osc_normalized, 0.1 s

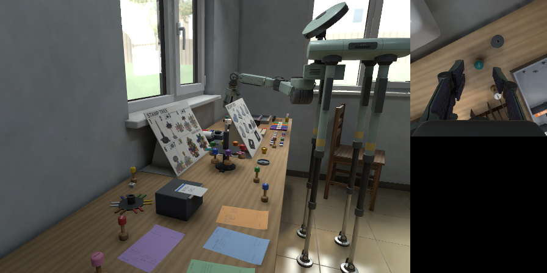R 780 -412 155, 24 -12 -96, -44 -90 0, 50. Base. Camera 260 1626 436, 32 -91 -25, -94 -33 0

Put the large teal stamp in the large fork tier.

[0.002, 0.000, -0.009, 0.000, 0.000, 0.000, 0.17, 0.000, 0.000, 0.000]
